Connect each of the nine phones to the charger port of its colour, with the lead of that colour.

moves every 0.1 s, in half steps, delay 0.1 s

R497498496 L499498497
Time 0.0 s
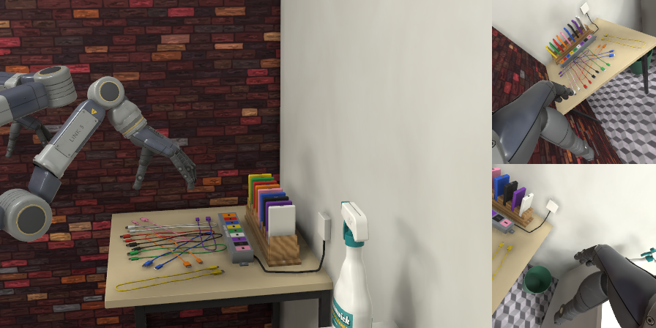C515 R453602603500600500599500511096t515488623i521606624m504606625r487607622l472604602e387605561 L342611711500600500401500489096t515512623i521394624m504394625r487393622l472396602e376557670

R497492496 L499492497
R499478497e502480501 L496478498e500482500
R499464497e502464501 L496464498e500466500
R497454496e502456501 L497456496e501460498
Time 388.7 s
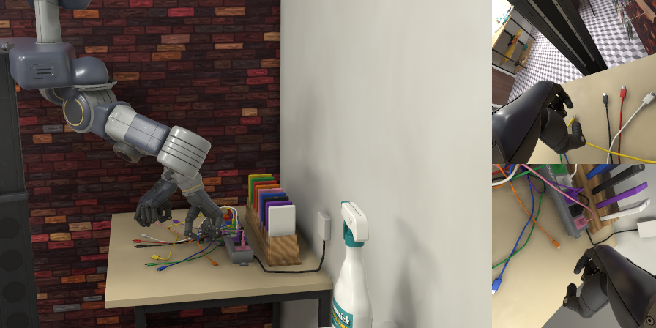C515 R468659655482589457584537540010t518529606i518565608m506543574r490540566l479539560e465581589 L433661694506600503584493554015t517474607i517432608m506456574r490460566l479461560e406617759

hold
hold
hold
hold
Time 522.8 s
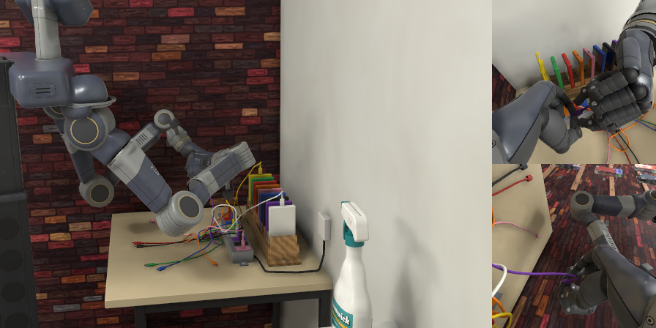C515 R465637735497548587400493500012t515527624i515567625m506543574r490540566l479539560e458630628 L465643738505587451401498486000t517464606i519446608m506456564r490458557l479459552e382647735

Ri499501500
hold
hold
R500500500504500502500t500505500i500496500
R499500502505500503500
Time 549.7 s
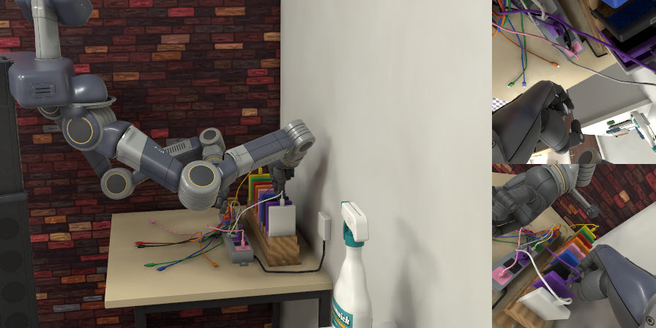C515 R521636688504599515468487594000t513540624i516555626m507545563r490543556l478541551e471607614 L485633672522495403512401508010t517471606i517435608m506457574r490459566l478461559e404635714

R497504501498502499500t504517494i504480492
R497502501500512500500t503515495i503481493
R496500500502524501500t503514495i503483493e488514479
R497500501498530508500
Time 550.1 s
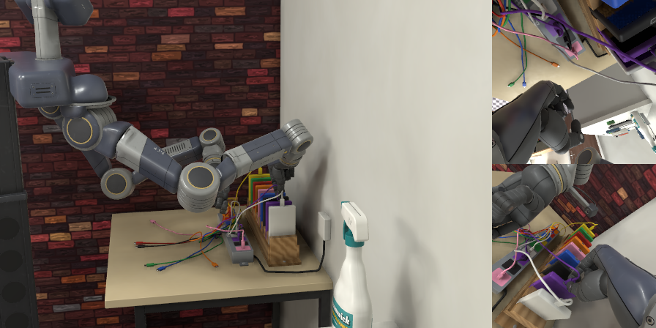C515 R521636688505599515473487595000t513539624i516555626m507545563r490543556l478541551e471608613 L485633672522495403512401508010t517471606i517435608m506457574r490459566l478461559e404635714

R501500503495528515500t504514496i503484494
R503500504496522518500t504513496
R501498503497516516500
R501500503495514515500
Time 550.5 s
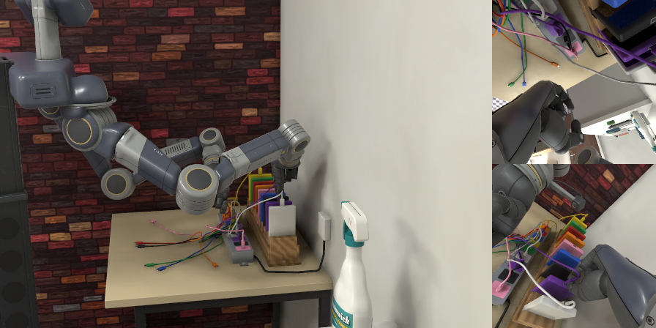C515 R521635688497599512493488599000t512539624i517555626m507545563r490543556l478541551e470608611 L485633672522495403512401508010t517471606i517435608m506457574r490459566l478461559e404636714

R501500503496512513500i502485495
R499500502498506508500
hold
hold
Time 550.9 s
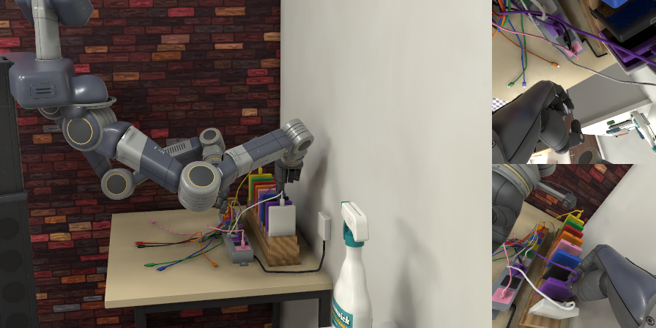C515 R522635688489599510500490599000t512539624i516555626m507545563r490543556l478541551e471607613 L485633672522495403512401508010t517471606i517435608m506457574r490459566l478461559e404636714

hold
R498502499
R498504499500492500500
R498504499500488500500
R497504501498504499500
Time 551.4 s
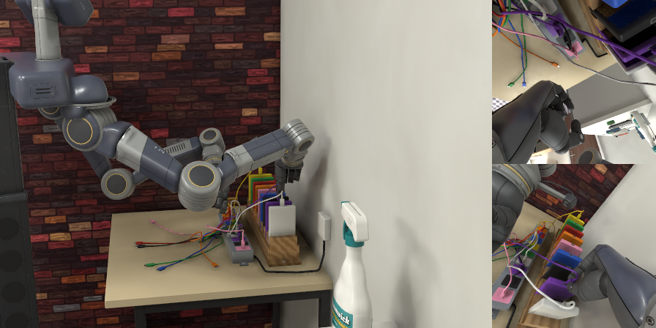C515 R522635688489599510498490599000t512539624i516555626m507545563r490543556l478541551e471607613 L485633672522495403512401508010t517471606i517435608m506457574r490459566l478461559e404636714

R496506500498520499500
R496506500496506500500
R497506501494488499500
R496508500502492496500
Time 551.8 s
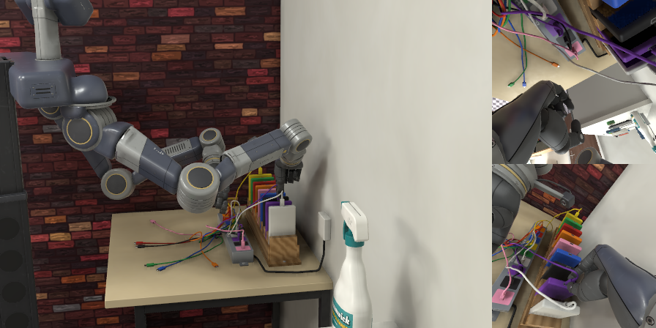C515 R522635688490599509502491600000t512539624i516555626m507545563r490543556l478541551e471607613 L485633672522495403512401508010t517471606i517435608m506457574r490459566l478461559e404636714

R495508496512506493500e481522475
R492506494508504488500
R490506497498494486500
R495508502496492489500
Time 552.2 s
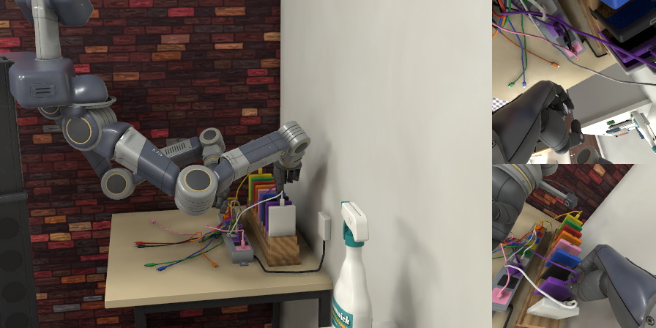C515 R521636688495599513500487599000t512539624i516555626m507545563r490543556l478541551e469609610 L485633672522495403512401508010t517471606i517435608m506457574r490459566l478461559e404635714

hold
R497506501
hold
hold
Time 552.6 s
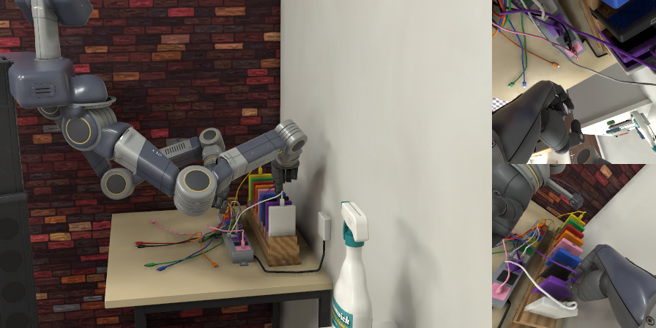C515 R521636688499599512496488599000t512539624i516555626m507545563r490543556l478541551e469609610 L485633672522495403512401508010t517471606i517435608m506457574r490459566l478461559e404635714

R497504501t504508497i502490496m500499502r500499502l501500501
R497502501t503499499i500500498m500498507r500498506l501498506
Rt503492500i499507499m500500508l501498505
Rt503492500i499509499m500500509l501498507
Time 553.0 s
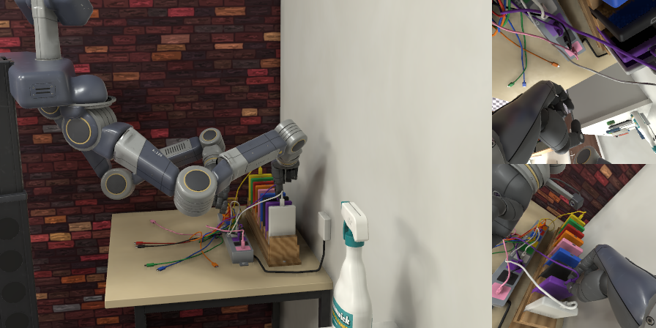C515 R521636688499599511496489599000t512538624i516555626m507544565r490541558l478541553e469609610 L485633672522495403512401508010t517471606i517435608m506457574r490459566l478461559e404635714

R496496503498492495500t502492501i499509500r500500502
R496492505499484488500t501497500i500504500r500500502l500500503
R496492505499480488500r500500502
R496494503499480488500t500501500i500499500r500500502
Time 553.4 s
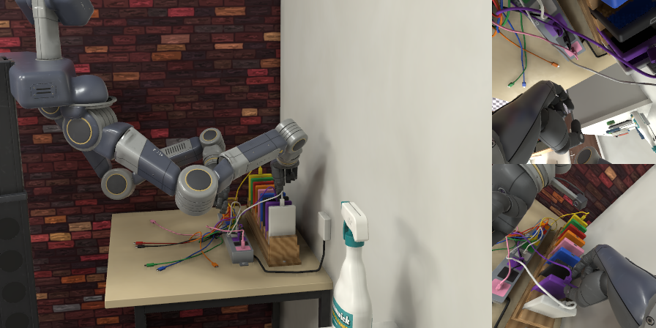C515 R521636688502599511490490599009t515530624i515564625m507544574r490541563l479539559e469608610 L485633672522495403512401508010t517471606i517435608m506457574r490459566l478461559e404635714

R497496501499488493500r500500502
R497498501499496497500
hold
hold
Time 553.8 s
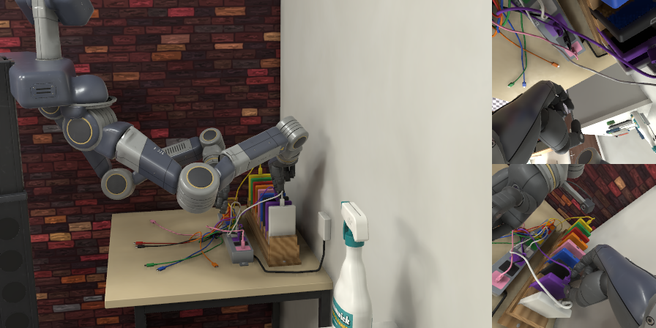C515 R521635688506599510480491598008t515531624i516563625m507544574r490541565l478539560e470607611 L485633672522495403512401508010t517471606i517435608m506457574r490459566l478461559e404635714

R491500500502498487500
R487502500502496477500
R485502499502496472500
R485500499502496472500
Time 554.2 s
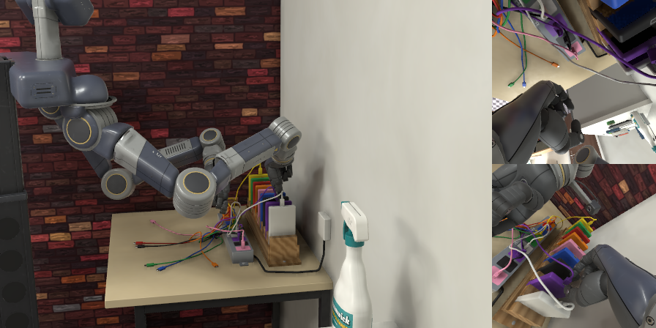C515 R520635688517598511477493597007t515531624i516563625m507544574r490541565l478539560e468610609 L485633672522495403512401508010t517471606i517435608m506457574r490459566l478461559e404635714

R489498499501498483500
hold
hold
hold
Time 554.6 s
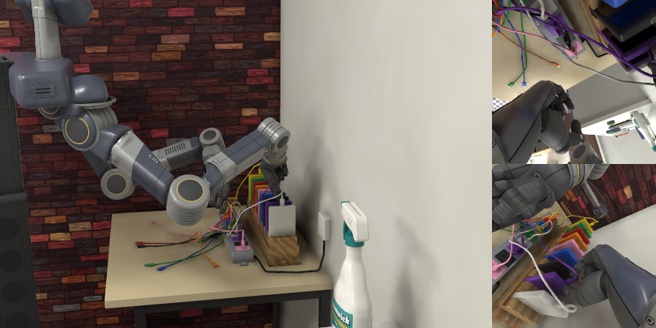C515 R519635688527596512476494597007t515531624i516563625m507544574r490541565l478539560e465613606 L485633672522495403512401508010t517471606i517435608m506457574r490459566l478461559e404635714

Rt500504500i500497500
Rt499505500i500496500
Ri500496500
Rt500505500i501496500
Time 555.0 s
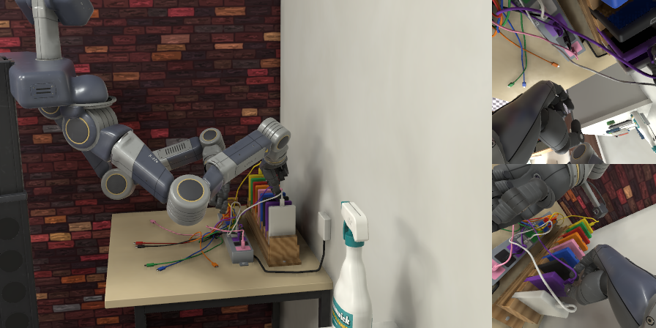C515 R519635688527596512475494597004t515534624i516561625m507544574r490541565l478539560e465613606 L485633672522495403512401508010t517471606i517435608m506457574r490459566l478461559e404635714

Rt500505500i500496500
Ri500496500
Rt500500499i500495500
Rt501504499i501496499
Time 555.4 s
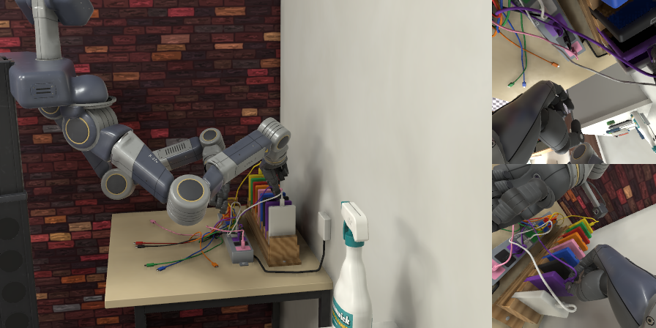C515 R519635688527596512476494597000t515538625i516557626m507544574r490541565l478539560e465613606 L485633672522495403512401508010t517471606i517435608m506457574r490459566l478461559e404635714

Rt501509497i501493497m500499497r500500498l501500498
Rt501514496i502491496m500500497r500500497
Rt501512496m500500497l501500497
Ri502489496m500500497r500500497
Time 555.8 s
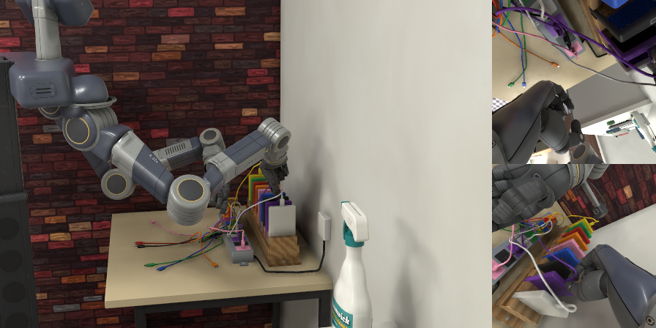C515 R519636688527596512476494597000t515539624i516556625m507544572r490541563l479539558e465613606 L485633672522495403512401508010t517471606i517435608m506457574r490459566l478461559e404635714

Rm500500497r500500497l501500497
Rm500500497
Rm500500497r500501497l500500498
Rm500500497l500500498
hold
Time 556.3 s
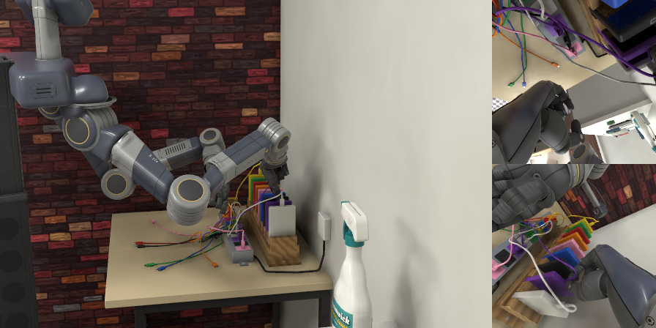C515 R519636688527596512476494597000t515540624i516556625m507544567r490541559l479539554e465613606 L485633672522495403512401508010t517471606i517435608m506457574r490459566l478461559e404635714

Rm500500497r500501497l500501498
hold
hold
R501498503498500508500m500501498r500501499l500501499
R505498503498502519500
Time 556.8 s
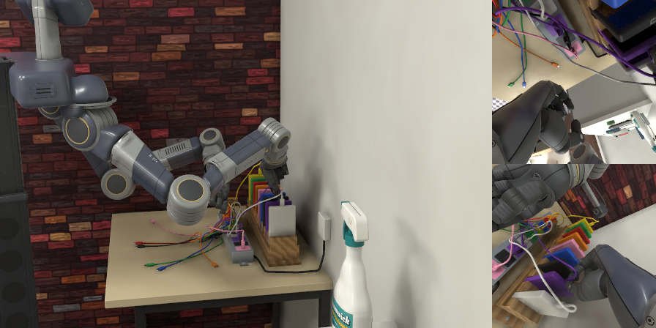C515 R519636688527596512476494597000t515540624i516556625m507544564r490542556l478540552e465613606 L485633672522495403512401508010t517471606i517435608m506457574r490459566l478461559e404635714

R507498503497502525500
R508498502497502525500
R506498501498502523500e521474521
R506498501499504521500
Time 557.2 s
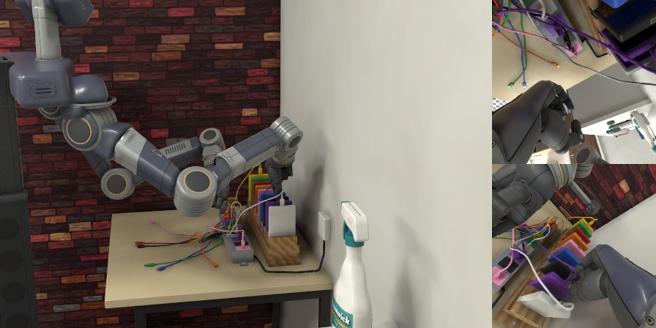C515 R521635688511599510478492597000t515540624i516556625m507545563r490543556l478541551e469609611 L485633672522495403512401508010t517471606i517435608m506457574r490459566l478461559e404635714

R504500502498502513500
hold
hold
R496500498500498500500t501512496i502486495l500501500
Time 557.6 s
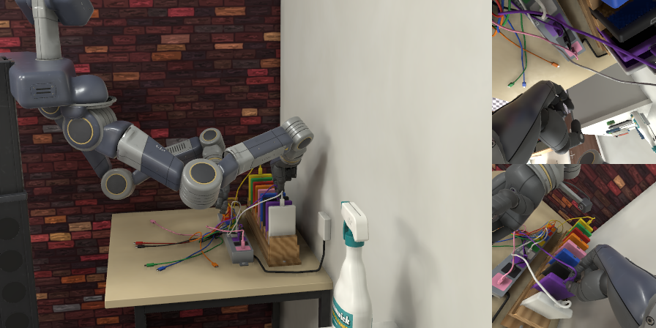C515 R522635689501600509480491598000t515540624i516556625m507545563r490543556l478541551e472606613 L485633672522495403512401508010t517471606i517435608m506457574r490459566l478461559e404635714

R498502499500496500500t502516494i503482493
R498504499500496500500t502517493i503482492
R497504501500496500500
R497506501500496500500i503482492
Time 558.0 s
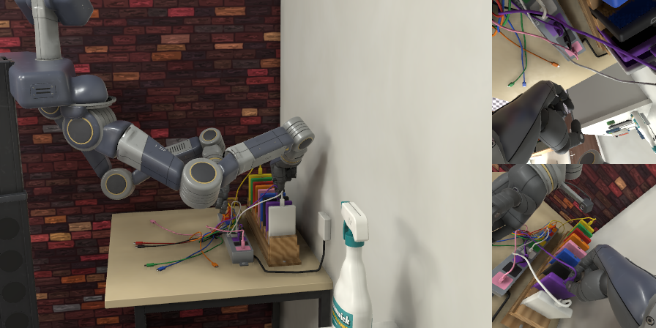C515 R522636688500600509478491597000t515540624i516556625m507545563r490543556l478542551e472605614 L485633672522495403512401508010t517471606i517435608m506457574r490459566l478461559e404635714

R497506501500496500500
R498506499
hold
hold
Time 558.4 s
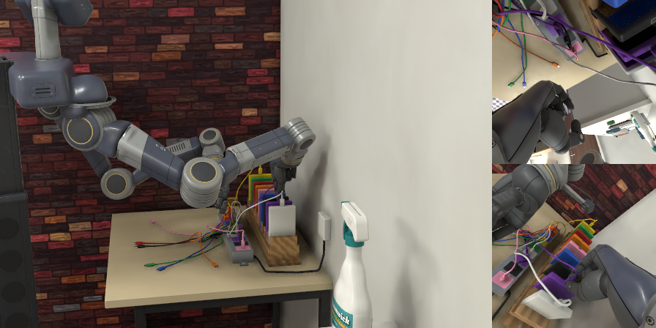C515 R522636688500600510475490596000t515540624i516556625m507545563r490543556l478542551e472605614 L485633672522495403512401508010t517471606i517435608m506457574r490459566l478461559e404635714

Rt503520492i504479491
R500508500t503525489i505474487
R500508500498498499500t503526488
Ri505473486
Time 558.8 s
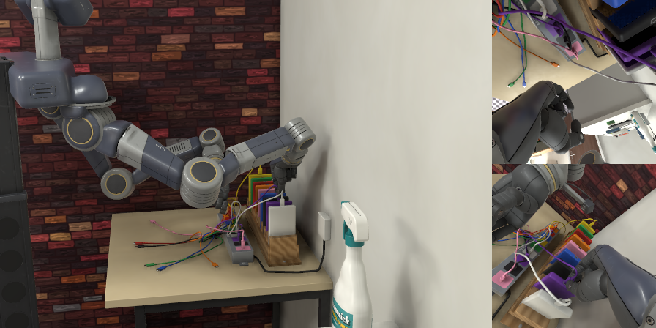C515 R522636688500600510475490596000t515541624i516556625m507545563r490543556l478542551e472605614 L485633672522495403512401508010t517471606i517435608m506457574r490459566l478461559e404635714

R498510499498498499500i505473486
R500512500500498500500
hold
R499514497
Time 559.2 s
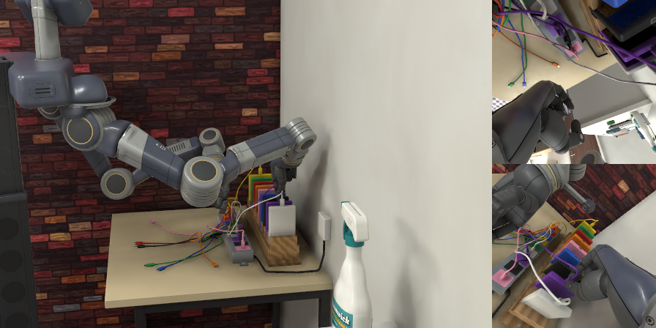C515 R522636688500600510474490596000t515541623i517556625m507545563r490543556l478542551e473605615 L485633672522495403512401508010t517471606i517435608m506457574r490459566l478461559e404635714

hold
R500512500497500501500
hold
hold
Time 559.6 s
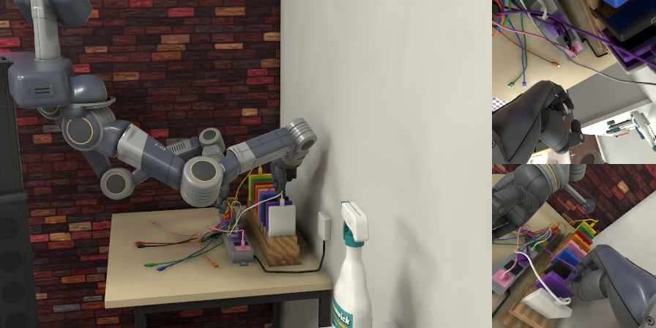C515 R522636688500599510474490596000t515541623i516556625m507545563r490543556l478542551e473605615 L485633672522495403512401508010t517471606i517435608m506457574r490459566l478461559e404635714

R498514499t504527487i506470484
Rt504530485i506468482
R501514498498500504500i507467481
R501516498
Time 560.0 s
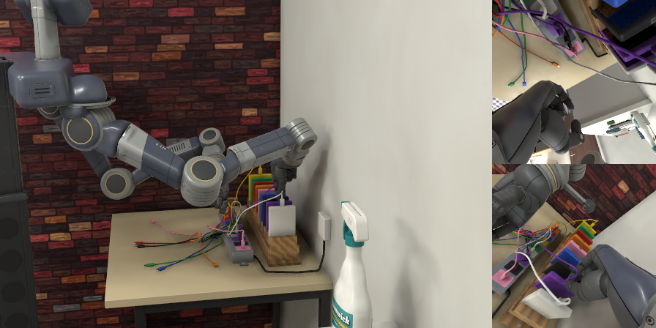C515 R522636688500600510474490596000t515541623i516556625m507545563r490543556l478542551e473605615 L485633672522495403512401508010t517471606i517435608m506457574r490459566l478461559e404635714

R499518497499500497500
R497518496500500491500t505530484
R499518497498500499500
R503520499496500509500
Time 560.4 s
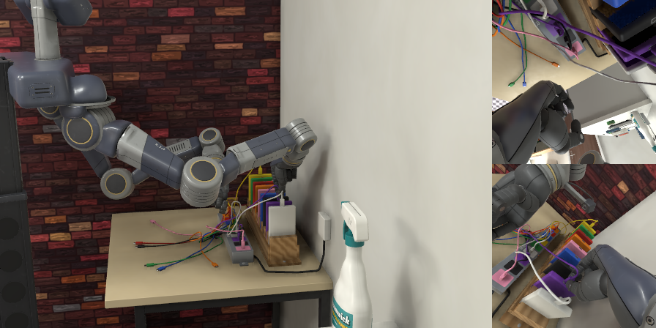C515 R522636688501599511473490596000t515541623i516556625m507545563r490543556l478542551e472605615 L485633672522495403512401508010t517471606i517435608m506457574r490459566l478461559e404635714

R503520499
R499520497499500497500t504531484i507467482
R497520496498500495500
hold
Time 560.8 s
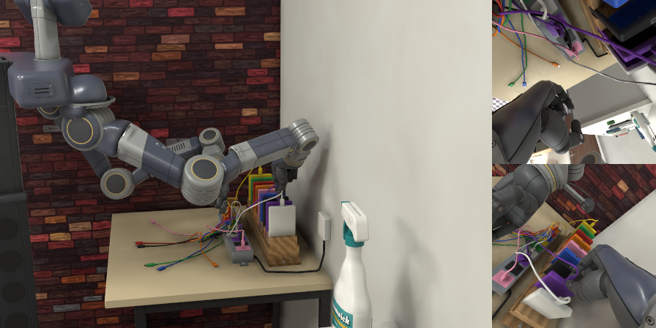C515 R522636688499599510474490596000t516542623i516556625m507545563r490543556l478542551e473605616 L485633672522495403512401508010t517471606i517435608m506457574r490459566l478461559e404635714

hold
hold
R499518497500500500500t505533481i508463478
R500520496502500501500i508462477
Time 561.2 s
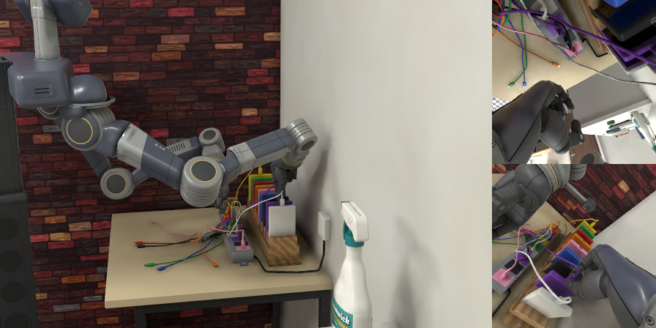C515 R522636688500600510473490596000t516543623i516557626m507545563r490543556l478542551e473605615 L485633672522495403512401508010t517471606i517435608m506457574r490459566l478461559e404635714

R501520494504500502500t505534480
R499520493504500502500
R498520495504500497500
R497520496
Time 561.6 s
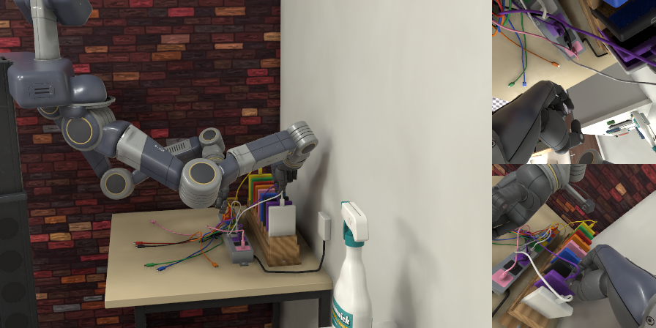C515 R522637687499599514473487595000t516545622i516559626m507545563r490543556l478542551e472606615 L485633672522495403512401508010t517471606i517435608m506457574r490459566l478461559e404635714

R500520496499500502500
R502522496497500507500
hold
R498520499497500501500t505529483i509458476
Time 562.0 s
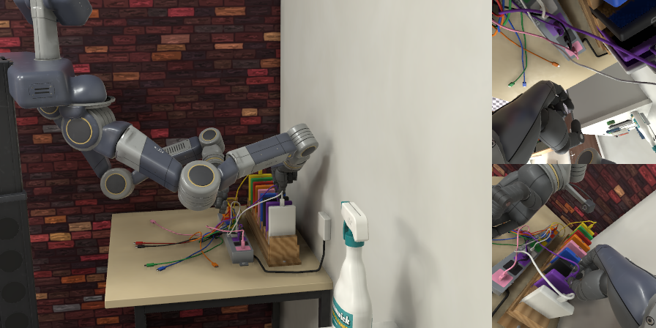C515 R522637687499599515473485595000t516548621i516561626m507545563r490543556l478542551e472607615 L485633672522495403512401508010t517471606i517435608m506457574r490459566l478461559e404635714

hold
R498518499496500498500
R498518499
hold
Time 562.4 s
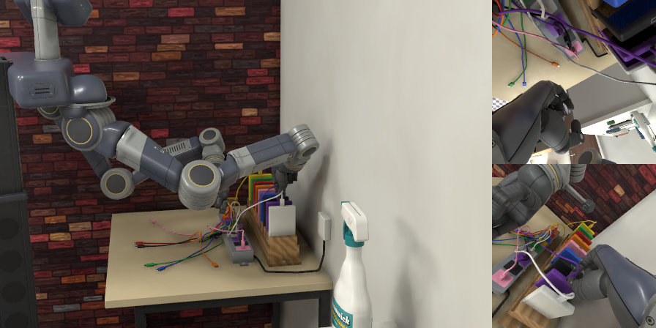C515 R522637687499599515473485595000t516548621i515561626m507545563r490543556l478542551e472607615 L485633672522495403512401508010t517471606i517435608m506457574r490459566l478461559e404635714

hold
R499518497
R500518496
Rt504528483i509458476
R500520496
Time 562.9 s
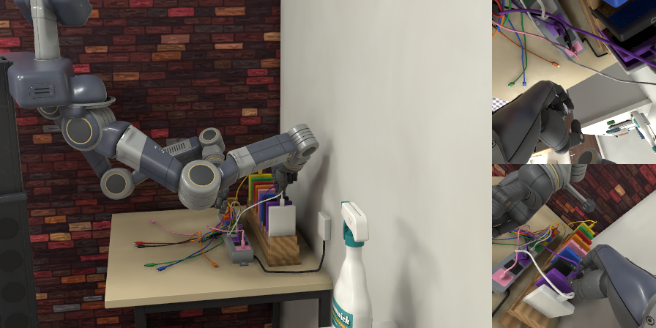C515 R522637687499599515473485595000t516548621i515561626m507545563r490543556l478542551e471607615 L485633672522495403512401508010t517471606i517435608m506457574r490459566l478461559e404635714

hold
R500520496
R500520496
R500522496
hold
R500520496
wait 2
R500512496t503523487i508461479m500500501
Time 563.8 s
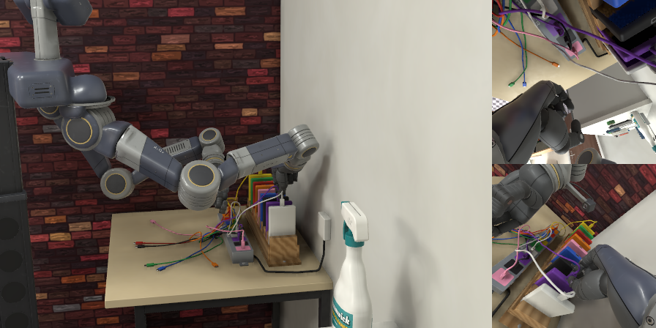C515 R522638686499599515473485595000t516549620i515562627m507545563r490543556l478542551e471607614 L485633672522495403512401508010t517471606i517435608m506457574r490459566l478461559e404635714

R499500497t501508496i504475490m500500502r500499502l500500502e502492496
R499500497t499490502i501493497m500499506r500498507l501499504
R499500497t499485503i500500499m499499510r500498509l501498505
R495496502501504498500t499485503
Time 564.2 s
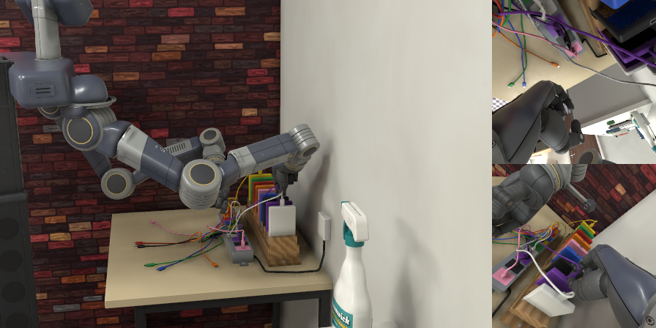C515 R523638686499599514473486595000t516545622i515561626m507545565r490541558l478542553e472606614 L485633672522495403512401508010t517471606i517435608m506457574r490459566l478461559e404635714

R492490507503506499500t499487503r500500504
R492486512503506499500t499491502m500500502l500500502
R492486512503504499500r500500501
R492490507t501500500l500500502
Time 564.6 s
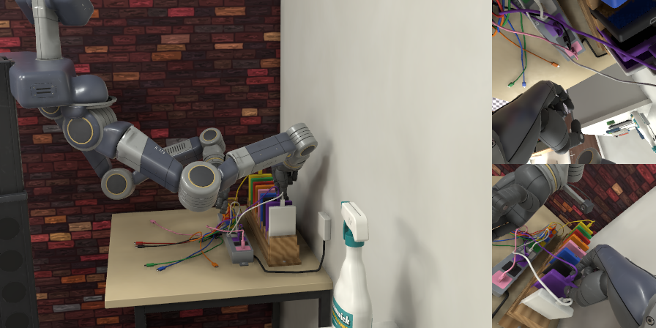C515 R522636687500599515476485596009t514529625i515562626m506544573r490540566l479540557e471607613 L485633672522495403512401508010t517471606i517435608m506457574r490459566l478461559e404635714

R494496504500502500500t501504499
hold
Rt500504499l500499501
hold
